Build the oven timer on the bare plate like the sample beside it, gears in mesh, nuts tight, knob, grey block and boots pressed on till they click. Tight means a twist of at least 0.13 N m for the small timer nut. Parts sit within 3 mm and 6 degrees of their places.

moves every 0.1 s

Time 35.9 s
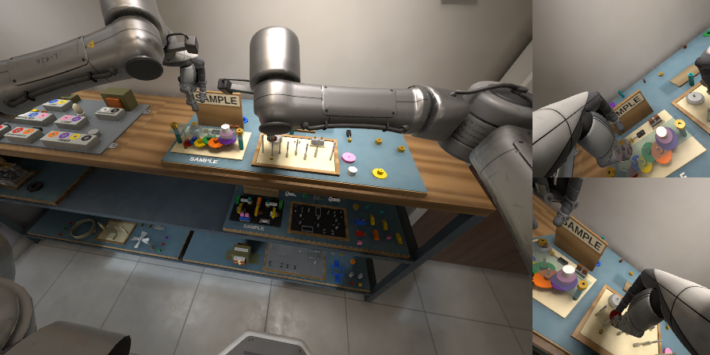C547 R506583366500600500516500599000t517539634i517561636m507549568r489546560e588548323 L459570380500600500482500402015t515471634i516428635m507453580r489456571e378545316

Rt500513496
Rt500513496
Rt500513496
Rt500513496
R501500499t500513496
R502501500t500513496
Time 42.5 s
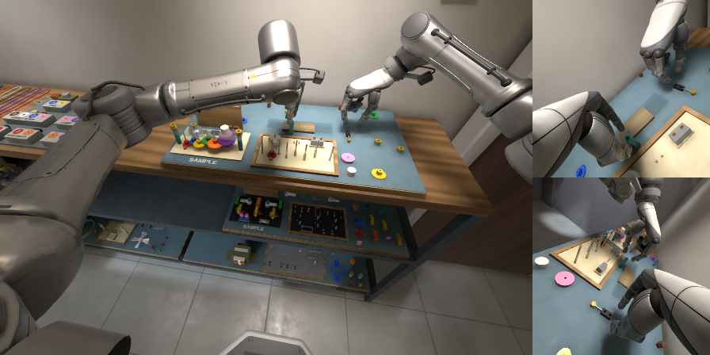C547 R568593395500600500401500515012t515531634i516571635m507547580r489543571e613553310 L520587392500600499467499406013t515470634i517429635m507453580r489456572e428558343

L500519499t501496500i500504500
L499516499
L499510499i500504500
Lt500497500i500504500
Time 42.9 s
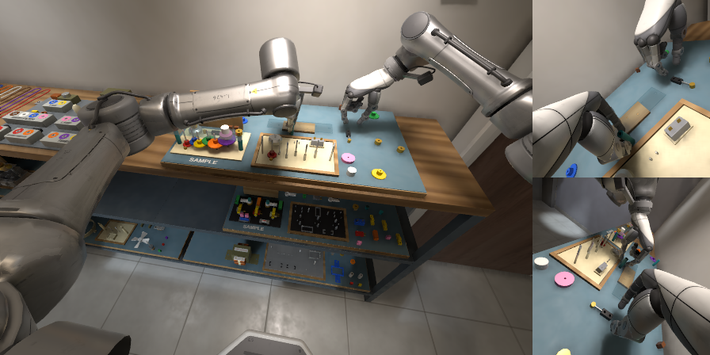C547 R568593395500600500401500515012t515531634i516571635m507547580r489543571e613553310 L521595392500600499467499406007t516466634i517433635m507453580r489456572e428562342

Li500504500
Lt500497500i500505500
Lt500497500i500505500
Li501505500
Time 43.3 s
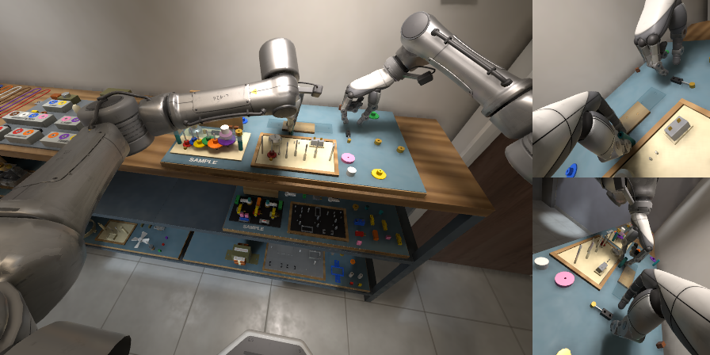C547 R568593395500600500401500515012t515531634i516571635m507547580r489543571e613553310 L521594392500600500467500406002t516464634i517437636m507453580r489456572e428563342

L500499499i501503499r500500499
L500498498t500493498i501507497m500500498r500500497
L501490497t501488496i502511495m500500496
L502481495t501488496r500500497
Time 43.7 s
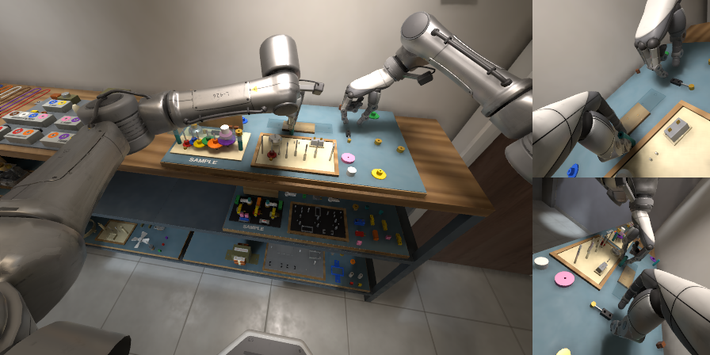C547 R568593395500600500401500515012t515531634i516571635m507547580r489543571e613553310 L521592391500600499467499406000t516462634i518439635m507453578r489456569e428562342

L509473487t501488496i502511496m500500497r500500497e510483504
L516470478t501488496m500500497r500500497
L523472470t501489496m500500497r500500497
L526477466t501489497i502512496m500500497r500500497
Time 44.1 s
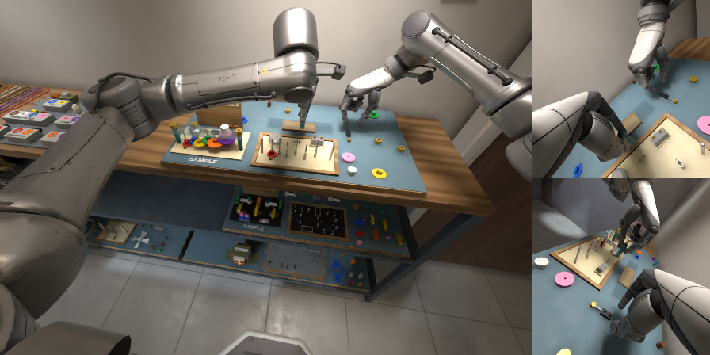C547 R568592395500600500401500515012t515531634i516571635m507547580r489543571e613552310 L529580382500600500467500406000t517462633i518439635m507453574r489456565e433555344

L527481464t501489497m500500497r500499497
L527484464
L527487464t501488496m500500497r500499497
L526491465
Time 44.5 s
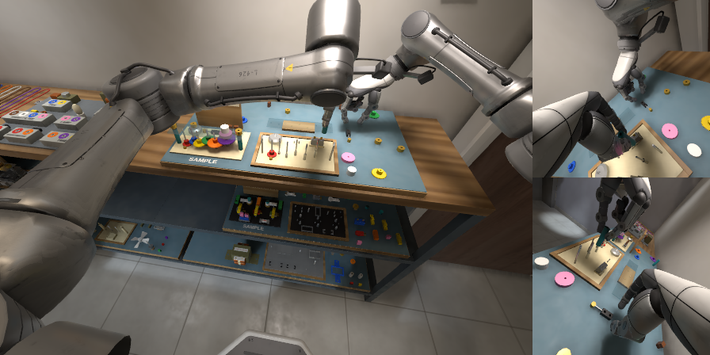C547 R568593395500600500401500515012t515531634i516571635m507547580r489543571e613552310 L541574367500600500467500406000t517462634i518439635m507453571r489455562e445551345

L520499473t501488496m500500497r500499498
R499499499 L512506483
L504505492t501489497i501512496m500499498r500498499
hold
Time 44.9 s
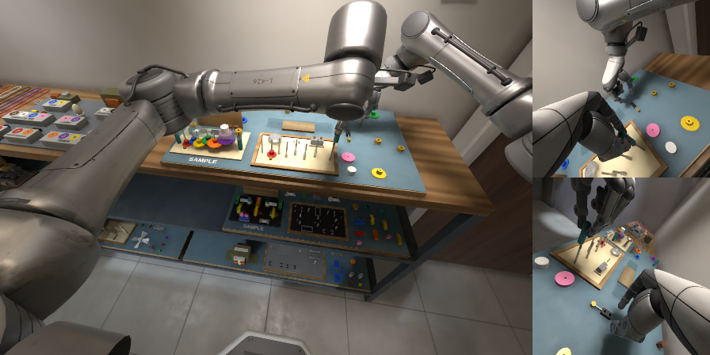C547 R568593395500600500401500515012t515531634i516571635m507547580r489543571e613552311 L545576361500600500467500406000t517462634i517439635m507452568r489454560e451551344

L499499499
hold
hold
L498501501
L498502502
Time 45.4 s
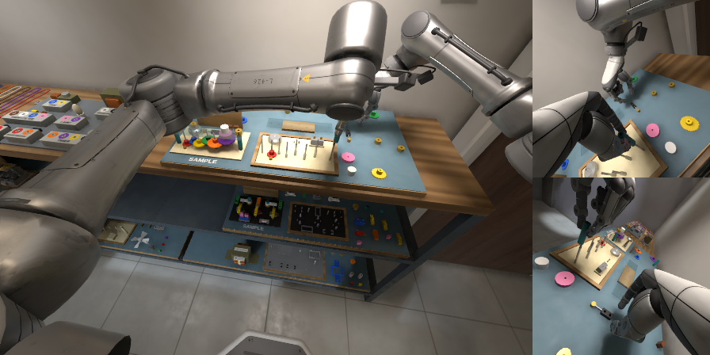C547 R568593395500600500401500515012t515531634i516571635m507547580r489543571e613552311 L545576361500600500467499406001t516462634i517439635m507452568r489453560e451551345

L498502501e497501500
L499502500e498500500
L499502499
L499502499
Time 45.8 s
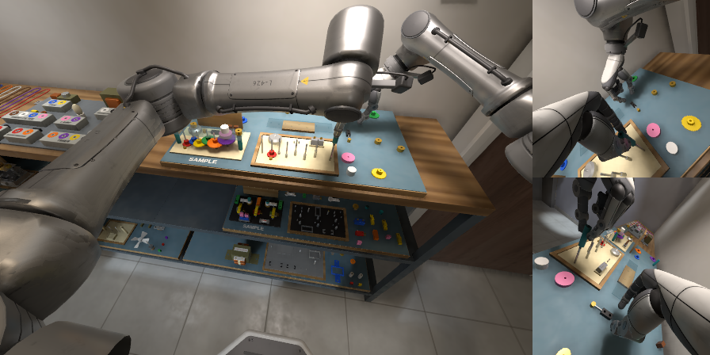C547 R568593395500600500401500515012t515531634i516571635m507547580r489543571e613552311 L545578362500600500467499406001t516462634i517439635m507452568r489453560e451551345

hold
L499500499
hold
hold
L499508499
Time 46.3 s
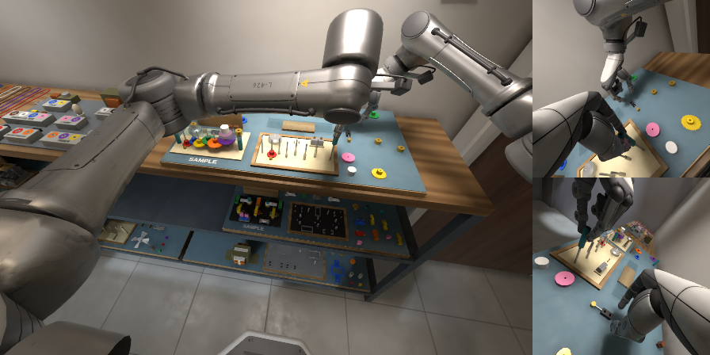C547 R568593395500600500401500515012t515531634i516571635m507547580r489543571e613553311 L545578362500600500467499406001t516462634i517439635m507452568r489453560e451552345

L499517499
L499524499
R498500498 L498525499t501491497i501509497
R496503494 L498523499t500497499i500503499
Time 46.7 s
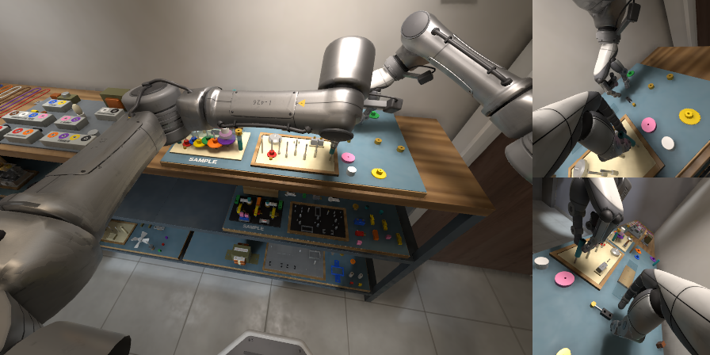C547 R568593395500600500401500515012t515531634i516571635m507547580r489543571e613553311 L545587361500600499467499406001t516462634i517439635m507452568r489453560e450558344

R494507490 L499518499t500501500i500499500
R493510489 L500511499
R495512491500499500500t500502500i500500501 L499503499i500499500
R497512495t501506500i500497501 Lt500501500i500499500
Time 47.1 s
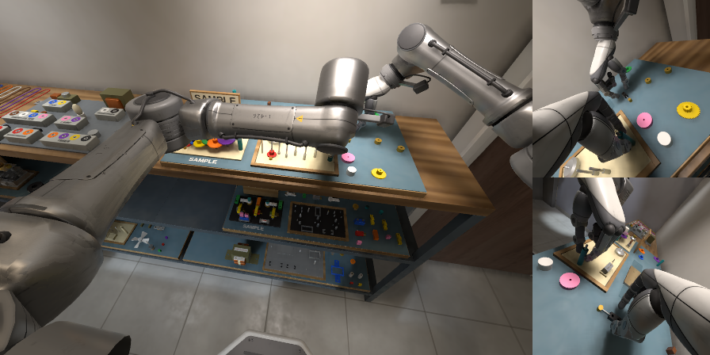C547 R566597391500600500401500514012t515531634i516571635m507547580r489543571e616556308 L545593362500600500467500406003t516464634i517437636m507452568r489453560e449561344

R498511498i500496500 L499497499t500503500i500497500
Rt501505500i501493500 L499486499t499507500i499492500m500501503r500502503
R499501499t501505500i501494500 L498473501500499500500m500501505r500503507e502482502
Rt501505500i501494500 L495463506500496499500t499503500m500503506r500503507e500477502
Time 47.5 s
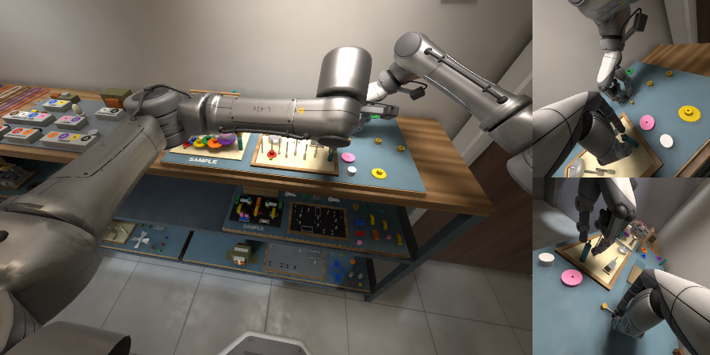C547 R565600391500600500401500514003t516538635i517567636m507547580r489543571e616558308 L545587362500600500467499406012t515470634i517430636m507453570r489455563e450558344

Rt501505500i501492499 L490462514500491499500t501498500i500501500m499500507r500501506e501476502
Rt500501500i500495499e497500502 L485473522500487499500m499500505r500500505
R500500499500500500500t501506498i501493498m500500499r500500499 L481487528500484499500m500499504
Rt501511496i502489496m500500497r500500497 L480498531500482498500r500500502e492490501
